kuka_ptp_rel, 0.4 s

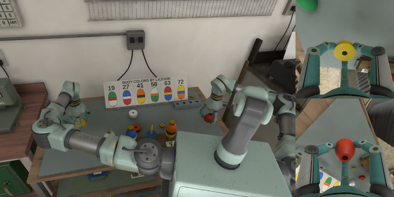R joints 91 23 -89 94 -126 110 81, 510 -76 142, 0 0 -100, -71 70 -1, 48, tips 0 -32 146, 28 16 146, -28 16 146. L joints 107 88 -111 83 -122 103 -69, 358 643 117, 0 1 -100, 86 -52 0, 48, tips 0 32 146, 28 -16 146, -27 -16 145. Torso joints 289. Base. Camera -291 187 890, 77 10 -63, 15 -99 3

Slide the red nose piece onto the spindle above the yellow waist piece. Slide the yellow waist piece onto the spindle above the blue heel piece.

R: PTP_REL {A1 7.16, A2 -0.37, A3 0.14, A4 -1.55, A5 4.72, A6 3.63, A7 -9.90}
R: GRIP(33.1)
R: SET_middle({middle_x -0.6, middle_y 0.5, middle_z 1.0})
L: PTP_REL {A1 1.67, A2 -0.05, A3 5.43, A4 17.64, A5 -4.00, A6 9.87, A7 12.70}
L: GRIP(32.7)
L: SET_thumb({thumb_x 0.0, thumb_y 0.6, thumb_z 1.0})
L: SET_index({index_x 0.1, index_y 0.0, index_z 1.0})
